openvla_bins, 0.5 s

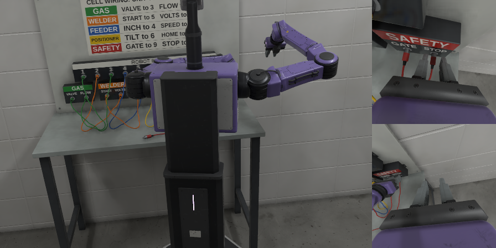R 435 -362 2030, -3 36 93, 99 -9 6, 30. L 204 -233 2198, -1 39 92, 100 -8 5, 30. Base. Camera 1628, -6 -91 -41

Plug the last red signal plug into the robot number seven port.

125 129 127 128 126 127 80 122 67 85 128 128 128 83 128 128 128
